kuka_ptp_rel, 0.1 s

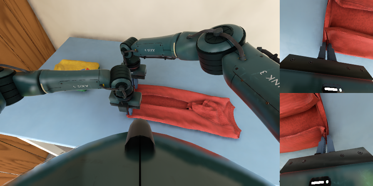R joints 87 -7 -119 49 -72 70 64, 533 27 796, -3 -4 -100, 19 98 -5, 7. L joints 69 26 -92 106 -112 82 -109, 386 47 796, 3 -5 -100, -18 -98 4, 7. Torso joints 365. Base. Head 0 52. Camera 104 0 1286, 62 0 -79, 0 -100 0

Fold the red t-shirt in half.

R: PTP_REL {A1 0.66, A2 0.38, A3 0.16, A4 0.76, A5 0.21, A6 0.55, A7 0.18}
R: GRIP(7.8)
L: PTP_REL {A1 0.44, A2 -0.20, A3 0.22, A4 0.53, A5 0.10, A6 0.48, A7 0.62}
L: GRIP(7.6)
